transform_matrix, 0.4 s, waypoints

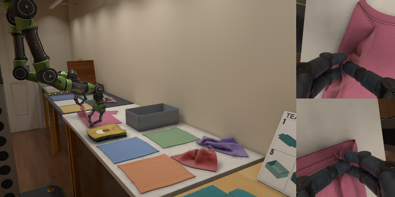R 428 -162 27, -50 0 -87, -85 19 49, 0, tips 0 -4 141, 12 6 144, -12 6 144. L 442 149 104, -10 0 -100, 98 15 -9, 0, tips 0 4 140, 12 -7 144, -12 -6 144. Base. Camera -57 -1751 538, 50 84 -21, 86 -51 -3
right matrix: -0.168 -0.850 -0.499 0.428 -0.982 0.191 0.004 -0.162 0.092 0.491 -0.866 0.027; gripper: 0.000; thumb: 0.000 -0.004 0.141; index: 0.012 0.006 0.144; middle: -0.012 0.006 0.144
left matrix: -0.154 0.983 -0.096 0.442 0.988 0.155 0.004 0.149 0.018 -0.094 -0.995 0.104; gripper: 0.000; thumb: 0.000 0.004 0.140; index: 0.012 -0.007 0.144; middle: -0.012 -0.006 0.144
base: 0.000 0.000 0.000

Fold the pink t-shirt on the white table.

right matrix: -0.167 -0.850 -0.499 0.428 -0.982 0.191 0.004 -0.162 0.092 0.491 -0.866 0.027; thumb: 0.000 0.017 0.127; index: 0.012 -0.013 0.134; middle: -0.012 -0.012 0.134
left matrix: -0.156 0.988 -0.006 0.403 0.988 0.156 0.001 0.154 0.002 -0.006 -1.000 0.115; thumb: 0.000 -0.015 0.128; index: 0.012 0.012 0.135; middle: -0.012 0.011 0.134
